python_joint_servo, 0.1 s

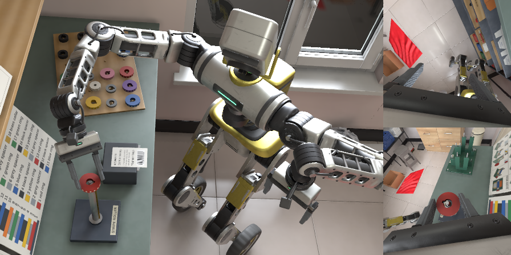R joints 108 36 -102 76 -48 56 -41, 573 -79 248, 22 67 -71, 95 -31 0, 54. L joints 12 105 23 125 124 -109 43, 260 338 285, 0 0 -100, 0 -100 0, 110. Torso joints 353. Base. Camera 914 493 1323, -49 -38 -78, -69 71 9
right.servo_j([1.877, 0.635, -1.772, 1.330, -0.845, 0.977, -0.723])
right.gripper.move(0.054)
left.servo_j([0.211, 1.827, 0.407, 2.190, 2.164, -1.894, 0.747])
left.gripper.move(0.110)
torso.move(0.353)
base.move(0.000, 0.000, 0.000)

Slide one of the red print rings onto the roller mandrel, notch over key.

right.servo_j([1.863, 0.638, -1.775, 1.342, -0.853, 0.958, -0.724])
right.gripper.move(0.044)
